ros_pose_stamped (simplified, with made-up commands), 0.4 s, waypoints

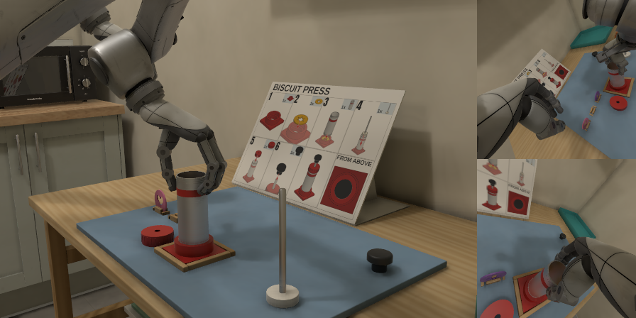R 541 5 140, -1 0 -100, 69 -73 0, 44, tips 14 22 134, 25 82 135, 6 82 135, -11 78 132. L 561 278 275, 0 0 -100, -87 50 0, 14, tips 16 -35 134, 25 -66 135, 7 -66 135, -11 -66 131. Camera 159 -695 365, 55 80 -23, 82 -57 -2
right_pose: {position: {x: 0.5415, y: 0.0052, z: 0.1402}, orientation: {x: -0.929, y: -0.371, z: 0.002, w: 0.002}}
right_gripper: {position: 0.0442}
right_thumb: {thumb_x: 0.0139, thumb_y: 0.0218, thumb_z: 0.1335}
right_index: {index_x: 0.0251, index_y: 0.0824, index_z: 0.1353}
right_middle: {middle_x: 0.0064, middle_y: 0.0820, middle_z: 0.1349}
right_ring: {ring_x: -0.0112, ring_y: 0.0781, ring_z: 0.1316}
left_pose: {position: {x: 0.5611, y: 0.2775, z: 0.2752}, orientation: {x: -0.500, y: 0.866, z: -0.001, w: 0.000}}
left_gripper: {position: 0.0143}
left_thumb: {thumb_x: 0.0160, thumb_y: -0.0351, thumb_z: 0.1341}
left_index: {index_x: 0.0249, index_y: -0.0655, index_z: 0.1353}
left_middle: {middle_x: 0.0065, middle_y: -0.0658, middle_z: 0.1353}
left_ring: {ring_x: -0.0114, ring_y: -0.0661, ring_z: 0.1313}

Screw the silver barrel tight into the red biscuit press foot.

right_pose: {position: {x: 0.5435, y: 0.0049, z: 0.1393}, orientation: {x: -0.998, y: 0.063, z: 0.003, w: -0.001}}
right_gripper: {position: 0.0292}
right_thumb: {thumb_x: 0.0158, thumb_y: 0.0480, thumb_z: 0.1268}
right_index: {index_x: 0.0231, index_y: 0.0642, index_z: 0.1313}
right_middle: {middle_x: 0.0064, middle_y: 0.0722, middle_z: 0.1329}
right_ring: {ring_x: -0.0112, ring_y: 0.0755, ring_z: 0.1316}
left_pose: {position: {x: 0.5613, y: 0.2767, z: 0.2753}, orientation: {x: -0.500, y: 0.866, z: -0.002, w: 0.000}}
left_gripper: {position: 0.0146}
left_thumb: {thumb_x: 0.0159, thumb_y: -0.0353, thumb_z: 0.1341}
left_middle: {middle_x: 0.0065, middle_y: -0.0653, middle_z: 0.1355}
left_ring: {ring_x: -0.0114, ring_y: -0.0667, ring_z: 0.1313}
